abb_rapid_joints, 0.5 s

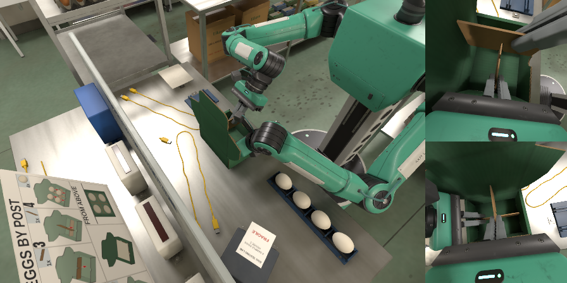R joints 77 27 -65 107 -129 98 63, 649 -75 117, 56 5 -82, 9 -100 0, 2. L joints 59 13 -42 84 -109 91 -32, 665 -20 46, 5 -57 -82, -100 -9 0, 8. Torso joints 551. Base. Camera 967 360 726, -28 -52 -81, -87 49 -2
T_ROB_R: MoveAbsJ [77.0,27.0,-64.7,107.4,-129.1,97.9,63.0], vmax, fine, tool0;
T_ROB_R: g_MoveTo 2.5;
T_ROB_L: MoveAbsJ [59.1,12.9,-42.0,84.2,-109.4,91.4,-32.2], vmax, fine, tool0;
T_ROB_L: g_MoveTo 8.5;
Set_torso [550.6];
Set_base [0.0,0.0,0.0];

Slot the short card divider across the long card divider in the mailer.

T_ROB_R: MoveAbsJ [75.6,27.6,-65.4,108.0,-130.0,96.6,63.0], vmax, fine, tool0;
T_ROB_R: g_MoveTo 4.1;
T_ROB_L: g_MoveTo 9.2;
Set_base [0.1,0.2,0.0];
